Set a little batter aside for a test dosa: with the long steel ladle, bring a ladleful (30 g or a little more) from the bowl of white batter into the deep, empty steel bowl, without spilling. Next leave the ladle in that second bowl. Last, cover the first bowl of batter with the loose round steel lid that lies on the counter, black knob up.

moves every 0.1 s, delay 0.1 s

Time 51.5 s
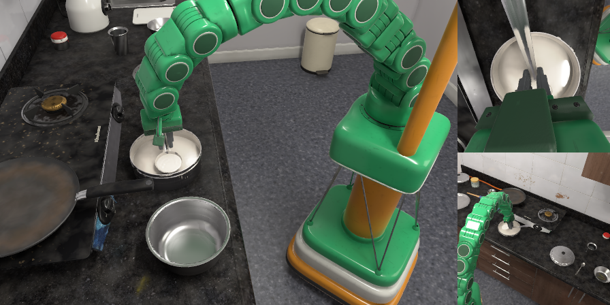C543 R452668440494597524597500524015e512571444

R498483505
R498482506
R498483506
R498484506498500500500
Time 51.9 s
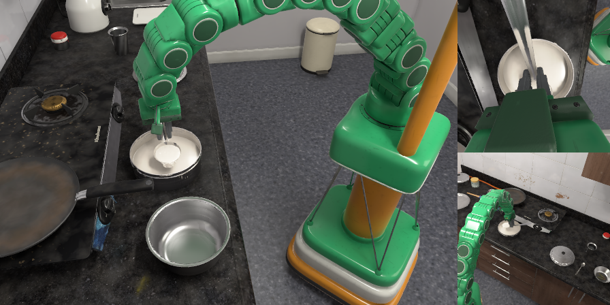C543 R452661442494597523597500524015e513567446

R498487505497500499500
R499490504496501499500
R499493504494500498500
R499494504493500498500
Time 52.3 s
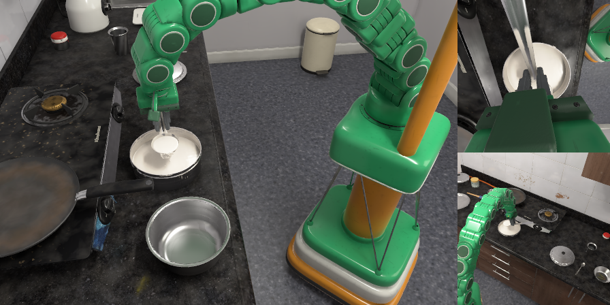C543 R451656444495598518597500524015e513564451

R500496503493500499500
R500497502494500499500
R500497502496500498500
R500498502497500499500
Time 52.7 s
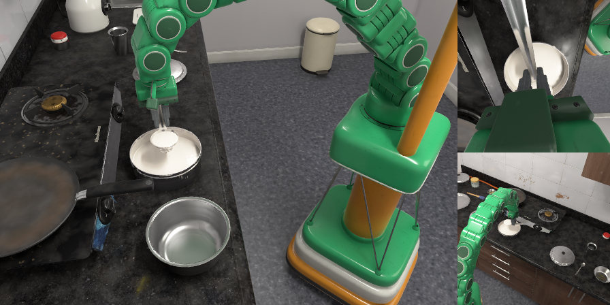C543 R451654446498600509597500524015e513562457

hold
R500499500
hold
hold
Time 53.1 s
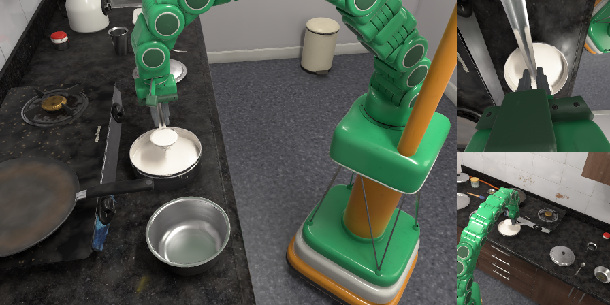C543 R451654446498600507597500524015e512562459

hold
hold
hold
hold
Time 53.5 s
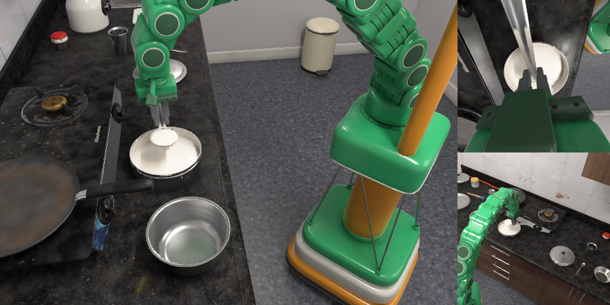C543 R451654446498600507597500524015e512562459

hold
hold
hold
hold
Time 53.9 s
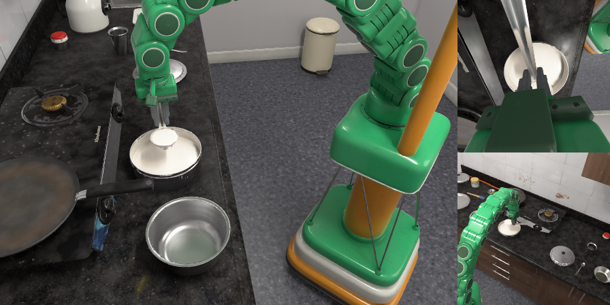C543 R451654446498600507597500524015e512562459

hold
hold
hold
hold
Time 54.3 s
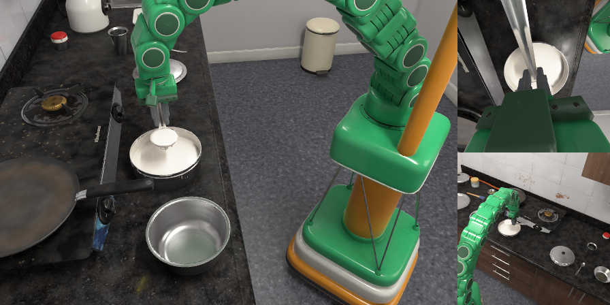C543 R451654446498600507597500524015e512562459

hold
hold
hold
hold
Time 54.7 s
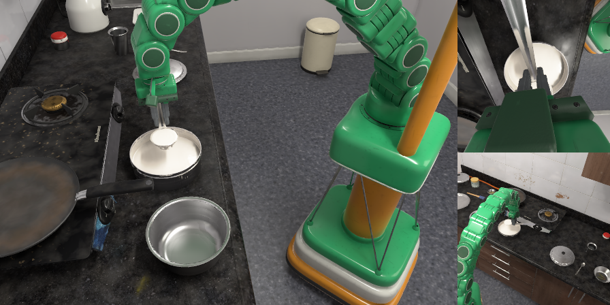C543 R451654446498600507597500524015e512562459

hold
hold
hold
hold
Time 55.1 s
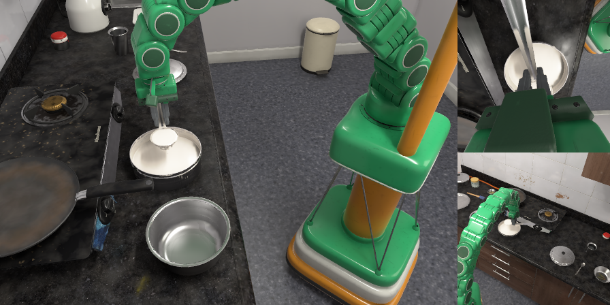C543 R451654446498600507597500524015e512562459

hold
hold
hold
hold
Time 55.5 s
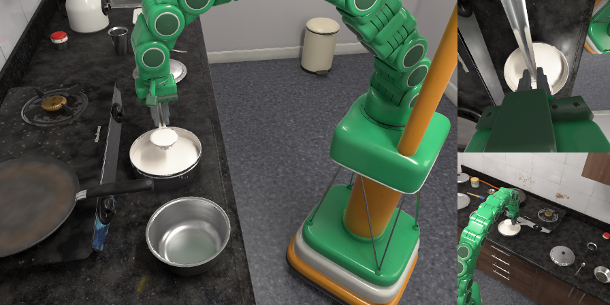C543 R451654446498600507597500524015e512562459

hold
hold
hold
hold
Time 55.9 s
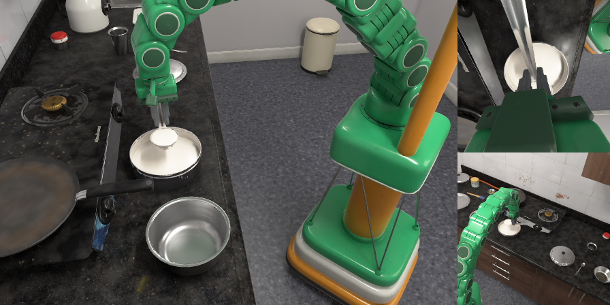C543 R451654446498600507597500524015e512562459

hold
hold
hold
hold
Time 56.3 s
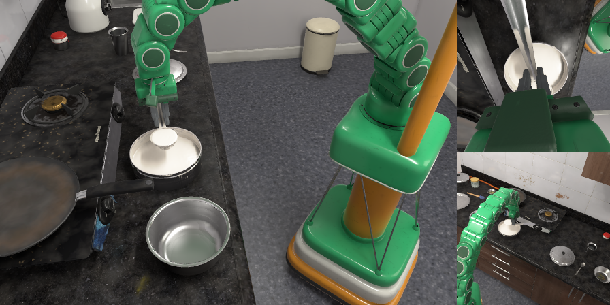C543 R451654446498600507597500524015e512562459

hold
hold
hold
hold
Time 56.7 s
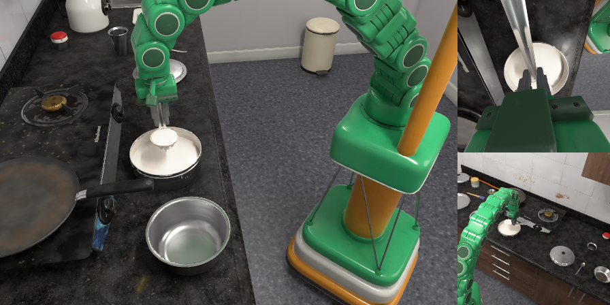C543 R451654446498600507597500524015e512562459

hold
hold
hold
hold
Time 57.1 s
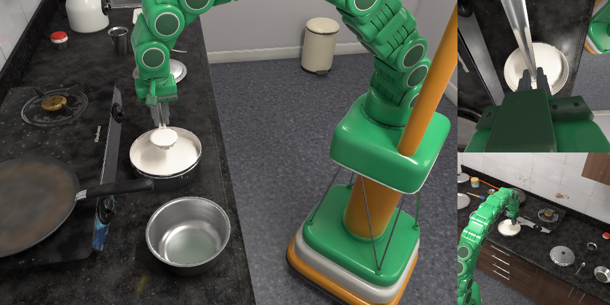C543 R451654446498600507597500524015e512562459

R503499494499501499500
R506499487499503499500
R509500481500504500500
R512500476500504500500
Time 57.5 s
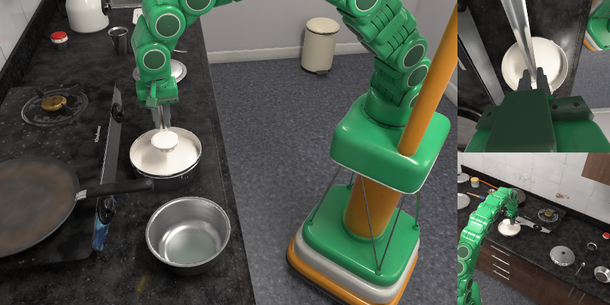C543 R452654442499600506598500521015e513562458

R514499469500505500500
R516499464500507500500
R518499462500507500500
R518500461499507499500
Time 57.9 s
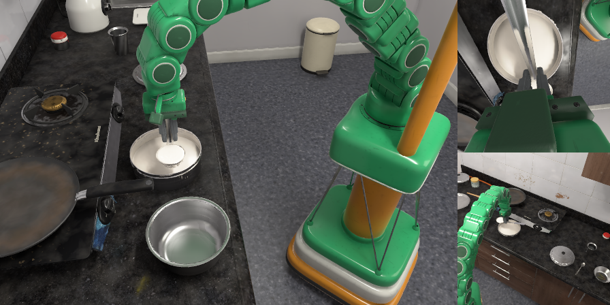C543 R459654428499600507599500513015e517561449

R518500460499507499500
R518499459500507500500
R518499460500507500500
R518500461500507500500
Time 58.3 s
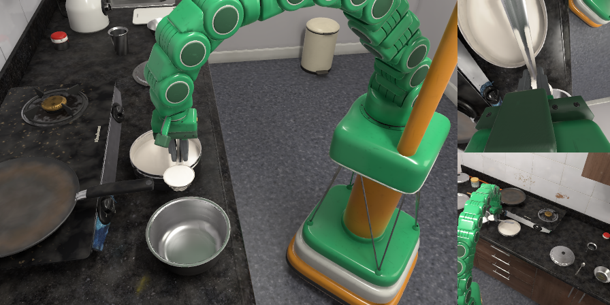C543 R467654410500600507600499502015e521562437

R518500460500507500500
R517500461500506501500
R515501466501505501500
R513502470503503502500
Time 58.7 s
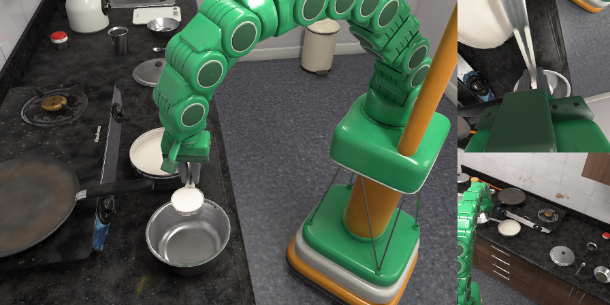C543 R475655393500600508600500492015e526564425

R509504476505501503500
R506505482507499504500
R502506488509497505500
R499505493511495506500e511511474
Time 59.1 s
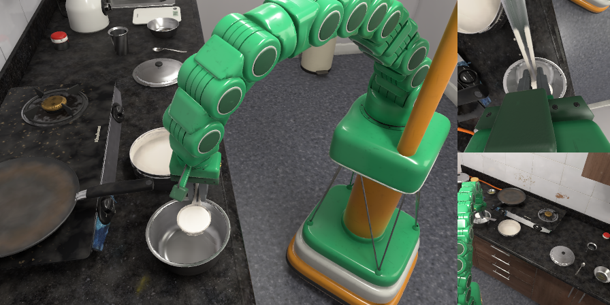C543 R478656383495598517599506492015e531568413

R497503497512494507500
R496501498514493509500
R494500499515492509500
R494501499515492508500
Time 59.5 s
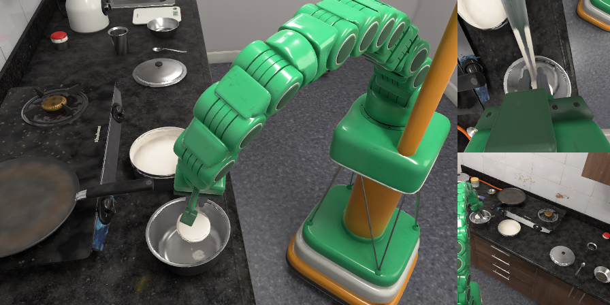C543 R477658382482592534598518503015e536573402

R495501499515491507500
R495500499515491507500
R495498498514490507500
R495497498514490506500
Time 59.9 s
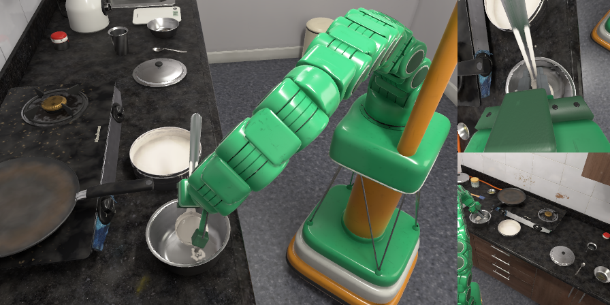C543 R474658381467580551594526521015e541582393

R495496496514490506500
R495497495513490505500
R496498497512491504500
R498499497510492504500
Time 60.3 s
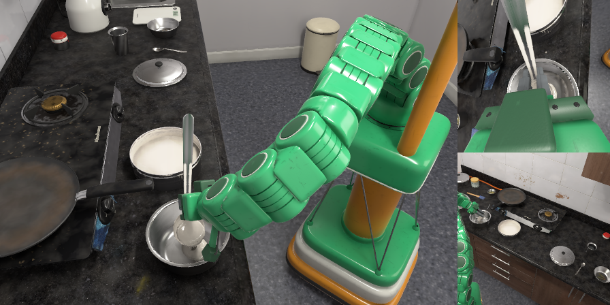C543 R472657379453565559588526540015e546590387

R498498498508494503500
R499498498506496502500
hold
hold
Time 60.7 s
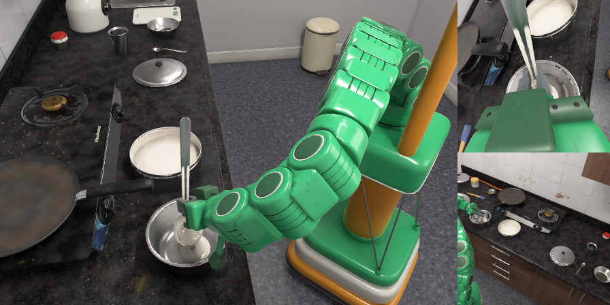C543 R472657378446557562583525550015e550595384

R500499500500500500500
hold
hold
hold
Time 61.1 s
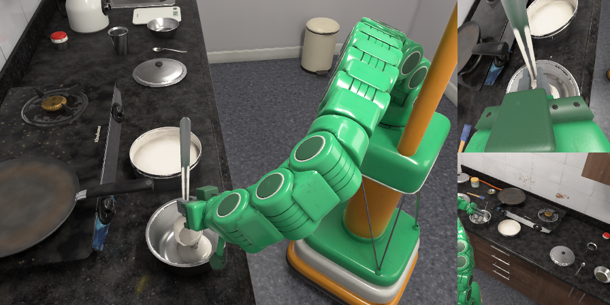C543 R472657378446556562583525550015e550595384

hold
hold
hold
hold
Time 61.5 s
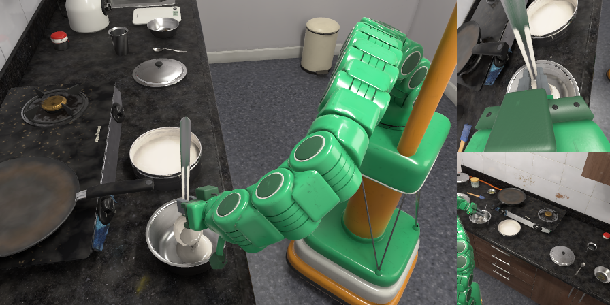C543 R472657378446557562583525550015e550595384

hold
R500501501498502499500
R501503501496505498500
R502504501494507496500
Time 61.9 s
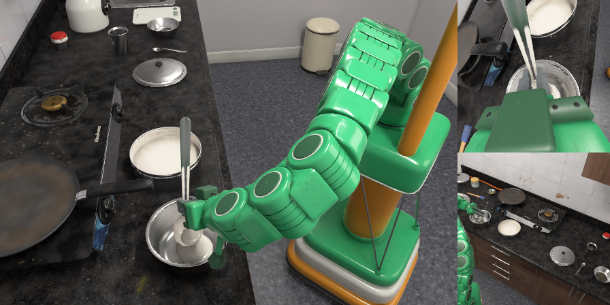C543 R472657379448558562584525548015e549595384

R503506501492509494500e487492500
R504507500490511494500e486490499
R505508499489512494500e484493502
R505508499489512493500
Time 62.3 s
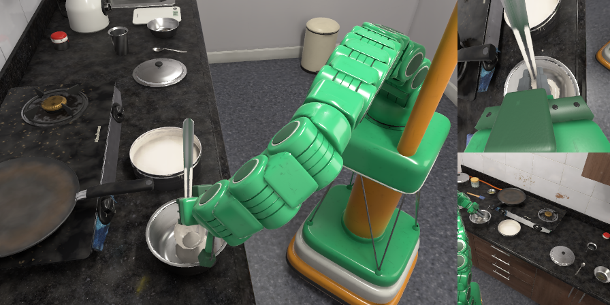C543 R473660379462570560592523531015e544592385

R505508499489511493500
R506509500489512493500
R506509500489512493500
R506509498490511493500
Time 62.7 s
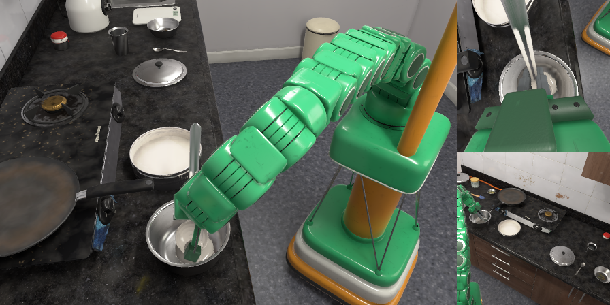C543 R475664378481583552598516510015e536591388

R505509497490510493500
R504510497490509494500
R504510496490508495500
R504510496491506496500
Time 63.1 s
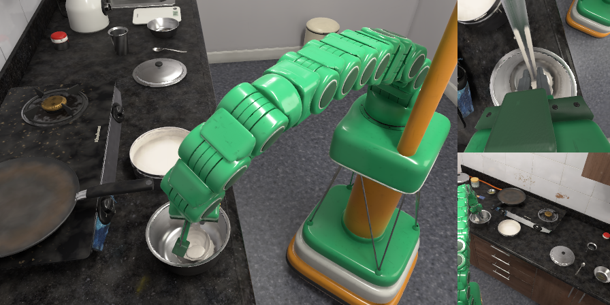C543 R478668377496591541600507494015e529590393

R503510497492504496500
R502509498494503497500
R502507498496502498527
hold
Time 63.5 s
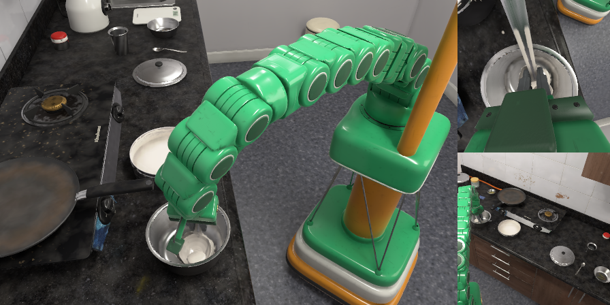C543 R479672376503595531599501488016e525589397

hold
R500500500
hold
hold
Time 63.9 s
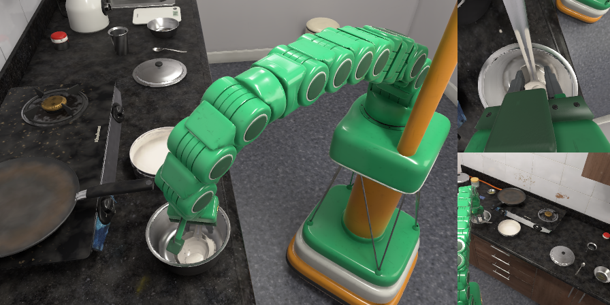C543 R479673376504595530599500487042e525589398

hold
hold
R501493500499500500500
R501486499
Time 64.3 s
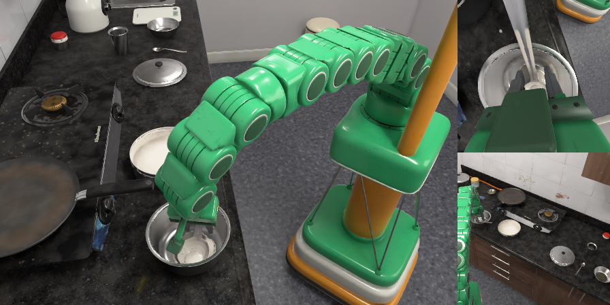C543 R479673376504595530599500487042e525589398

R501478498
R501472498
R500467502500498500500
R498464508500497499500
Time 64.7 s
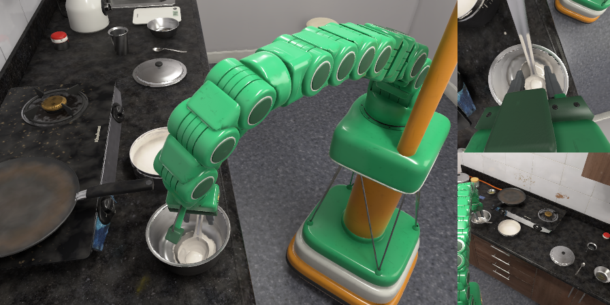C543 R479662375503596529599500488042e526585398

R496461517499494499500
R494460525498492499500
R493462530498491499500
R492467534498490498514
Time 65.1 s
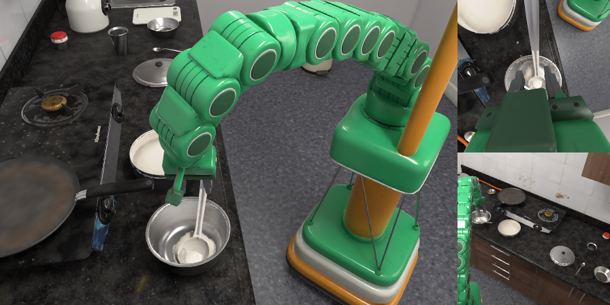C543 R477646384502596527600499498042e528573405

R490473539498490498500
R488481543499490498500
R487488546499490499500
R486496549498490499500
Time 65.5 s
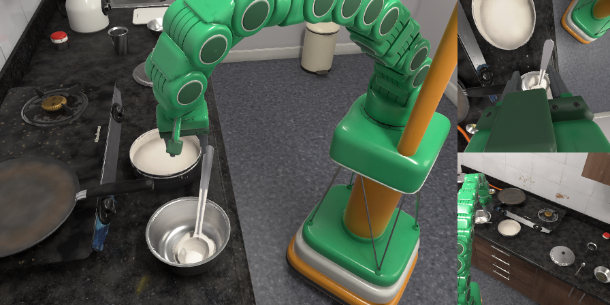C543 R473635401500597525599497513056e529560419

R485499549498490498500
R486501550498490498500
R485503550498489499500
R487505551498489499500
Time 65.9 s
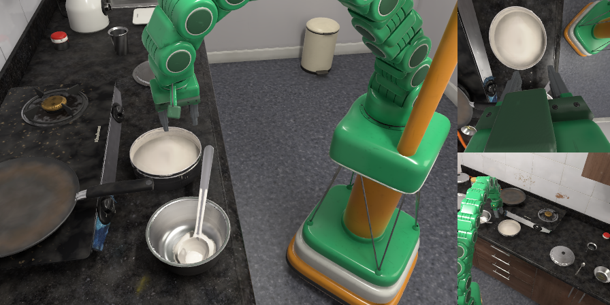C543 R466636423498598521596496529056e526553436

R486505550498489499500
R487505549498489499500
R488507550498489498500
R487507551498489498500
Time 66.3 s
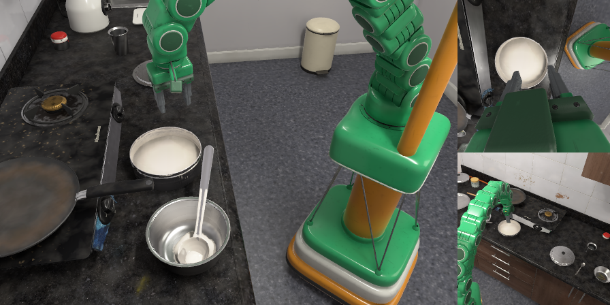C543 R460638446497598517589495545056e524551453

R486508551498489499500
R487508550498489499500
R487507549498489499500
R487507549498489499500e491508540
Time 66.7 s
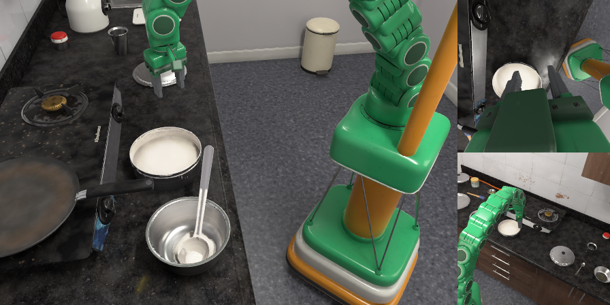C543 R454642468497599513580495560056e519552470

R487508550498489499500e491510540
R487508550498489499500e491511537
R487507550498489499500
R487507548498489499500
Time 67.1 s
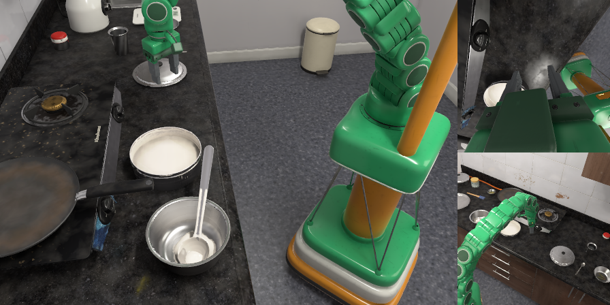C543 R449645491497600509568496573056e515556488

R487507549498489499500
R487507551498489499500
R486507550498489500500
R487509550499489499500
